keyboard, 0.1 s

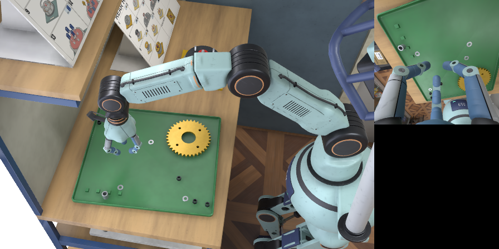R -179 1124 741, 1 100 1, 78 -1 62, 30, tips 0 -23 147, 20 12 147, -20 12 147. Base. Camera 1255, 1 81 59, 100 -1 0

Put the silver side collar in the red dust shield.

> a14 s23 e1 x1
